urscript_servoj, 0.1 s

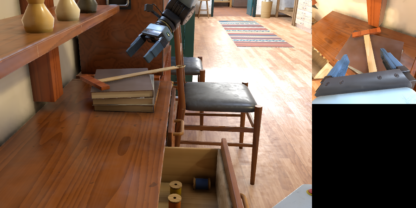R joints -61 46 -33 112 111 59 42, 659 522 148, 5 79 -61, 100 -6 1, 94. Camera -221 1196 399, 71 -60 -36, -65 -76 0
servoj([-1.0630, 0.8060, -0.5841, 1.9553, 1.9388, 1.0312, 0.7248])
rq_move(0)

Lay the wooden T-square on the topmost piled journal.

servoj([-1.0674, 0.7676, -0.5903, 1.9959, 1.9213, 1.0316, 0.7168])
